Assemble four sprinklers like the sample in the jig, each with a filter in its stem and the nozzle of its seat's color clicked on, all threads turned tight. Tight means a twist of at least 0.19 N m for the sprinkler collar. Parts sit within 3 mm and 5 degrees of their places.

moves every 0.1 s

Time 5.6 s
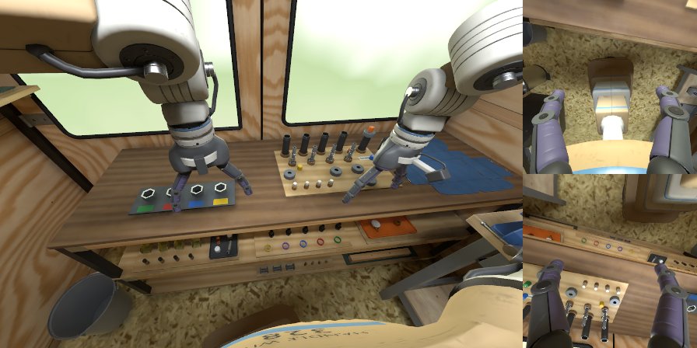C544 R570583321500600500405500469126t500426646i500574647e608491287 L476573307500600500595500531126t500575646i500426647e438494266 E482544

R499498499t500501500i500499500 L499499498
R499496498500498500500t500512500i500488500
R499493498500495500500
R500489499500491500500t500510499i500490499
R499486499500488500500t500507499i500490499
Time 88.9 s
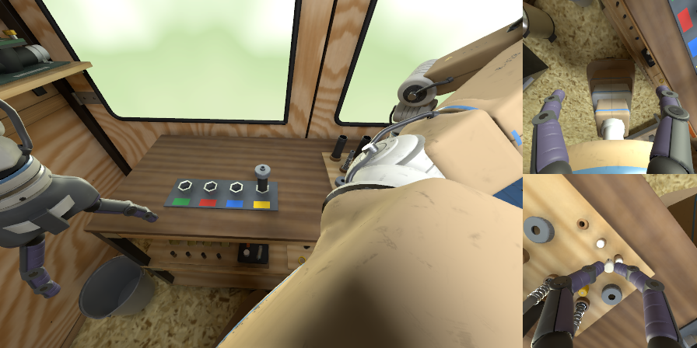C545 R599607348510599489423501436010t500485645i500512645e597500314 L438572279500600500562500579126t500575646i500426647e428494224 E448545

R447486505
R446487504
R446486504
R446486504
R446486505
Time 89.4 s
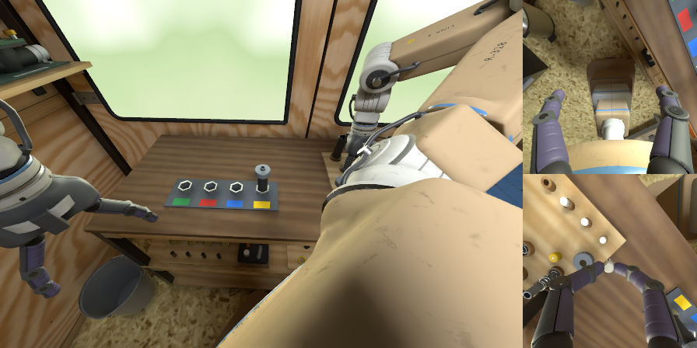C545 R571600351510599489423501436010t500485645i500512645e591499323 L438572279500600500562500579126t500575646i500426647e428494224 E448545

R446487505
R447486504
R446486505
R447486505
R445485505
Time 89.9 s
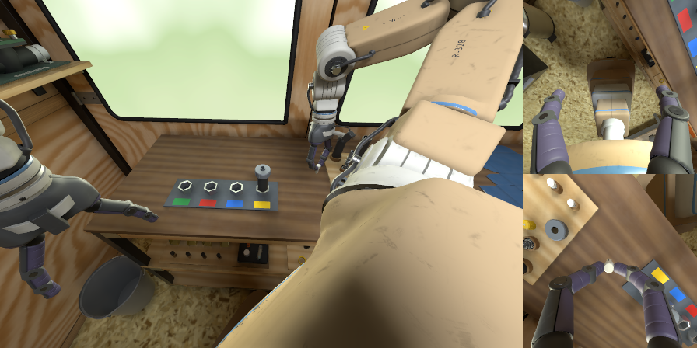C545 R544594354510599489423501436010t500485645i500512645e578500336 L438572279500600500562500579126t500575646i500426647e428494224 E448545

R445485505
R446485505
R446485505
R447486505501500502500
R449487504e457498506
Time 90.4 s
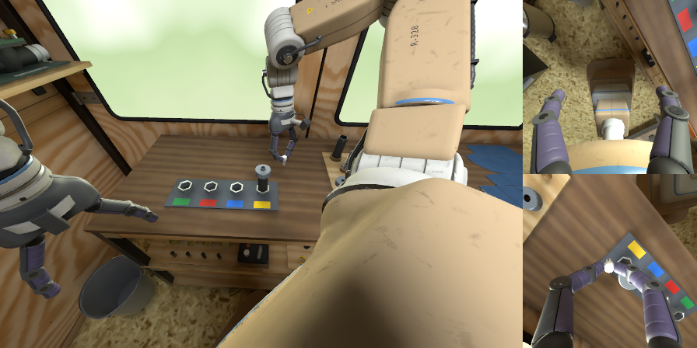C545 R516587357510599489423501437010t500485645i500512645e554494341 L438572279500600500562500579126t500575646i500426647e429494224 E448545

R456491503e465506509
R471500502e476510509
R485504501e486508506
R495502500
hold
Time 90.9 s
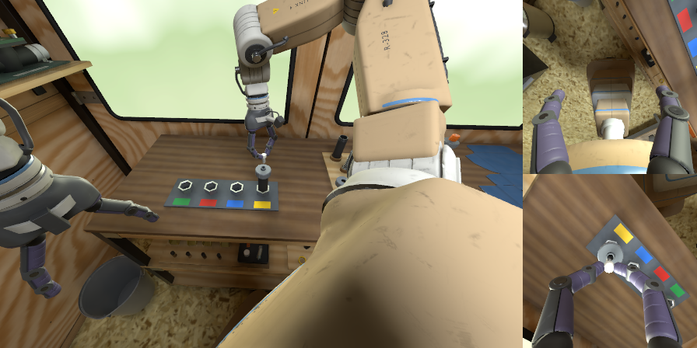C545 R503587359509599489423500437010t500485645i500512645e544496344 L438572279500600500562500579126t500575646i500426647e429494224 E448545

hold
hold
hold
R499506497
R499514496500500499500
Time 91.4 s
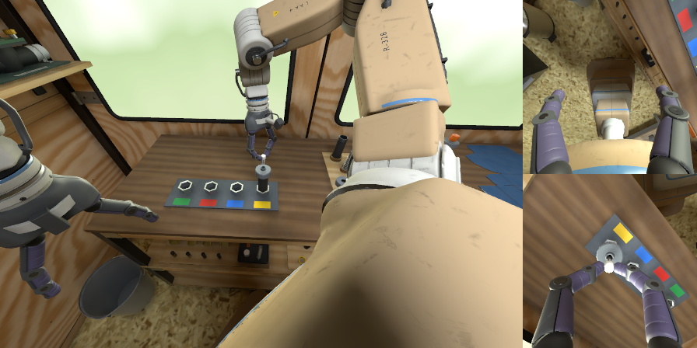C545 R502589358509599489423500437010t500485645i500512645e544497344 L438572279500600500562500579126t500575646i500426647e429494224 E448545

R499517497
R500516498
R501515498
R501514498
R500509498
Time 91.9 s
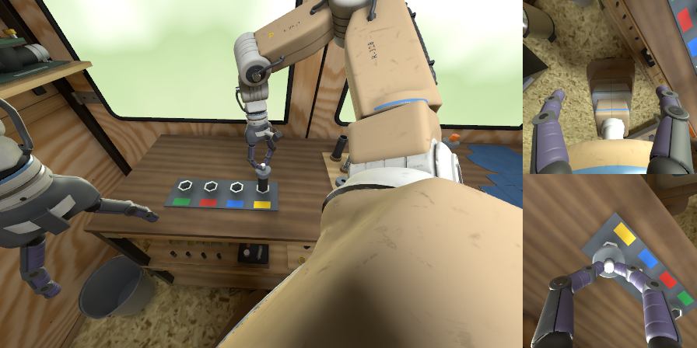C545 R502597358510599489423501437010t500485645i500512645e541501347 L438572279500600500562500579126t500575646i500426647e429494224 E448545

hold
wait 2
Rt500506498i500491497
R500498499t500502499i500497499
R500497499t500499500i500501500
R501495499t500497500i500503500
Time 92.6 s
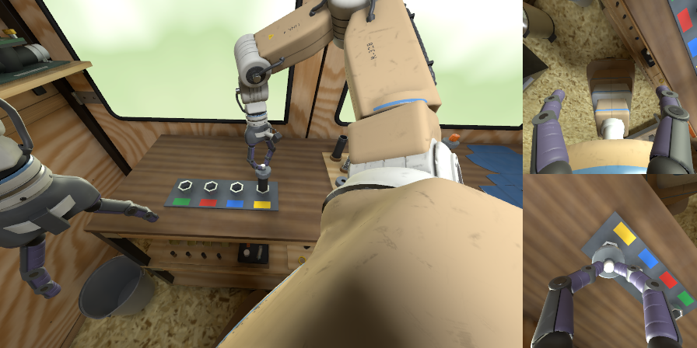C545 R502598358510599489423501437012t500484645i500513646e541502347 L438572279500600500562500579126t500575646i500426647e429494224 E448545

R501487498t500495500i500505500
R504480499t500485500i500517500
R518478502500497501500t500488501i500515501
R535483506501494501500
R548491508502493501500
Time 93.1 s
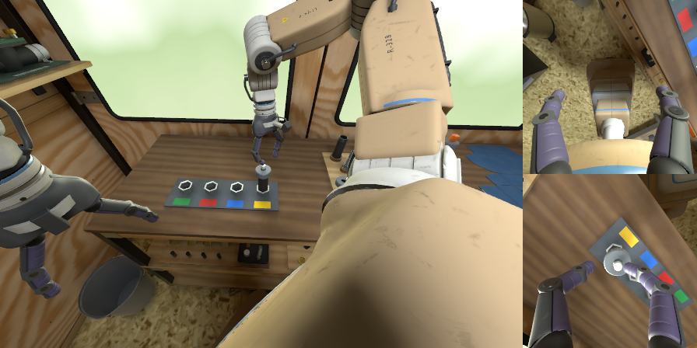C545 R509590360509599490425500434041t500470646i500528646e550498345 L438572279500600500562500579126t500575646i500426647e429494224 E448545

R552499509502492501500
R554503509501492501500e541505492
R554504509501492500500e536500487
R553503509502492500500e533499485
R554503509502492500500e533503485
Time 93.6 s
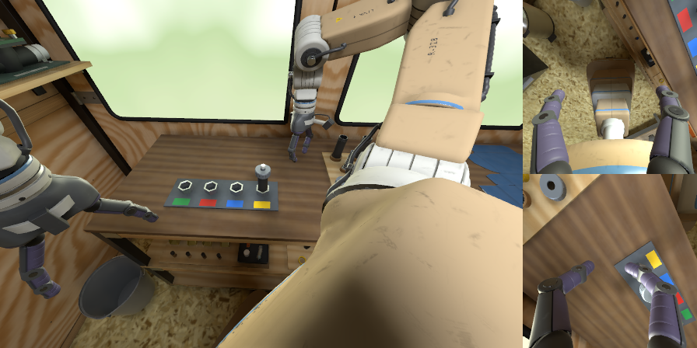C545 R536591365507600493435499424043t500470646i500530646e572500339 L438572279500600500562500579126t500575646i500426647e428494224 E448545

R555504509502491501500e533505483
R556505509502491501500e529504482
R555504510502492501500
R555503510502492501500
R555503509502492500500
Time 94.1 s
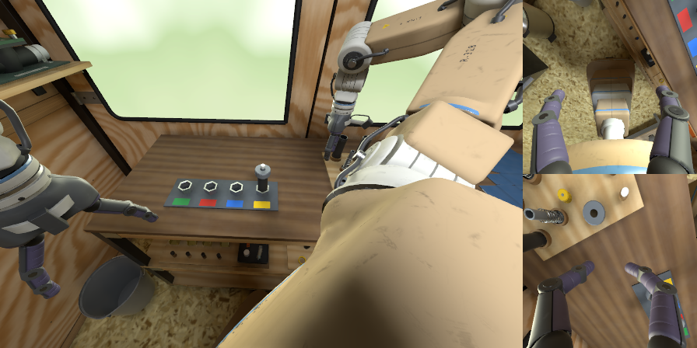C545 R563595371503600496448499415043t500470646i500530646e587502330 L438572279500600500562500579126t500575646i500426647e428494224 E448545

R555503509502492500500
R553505509502492501500
R553508509502492501500
R549518508502493501500
R540528507501494501500
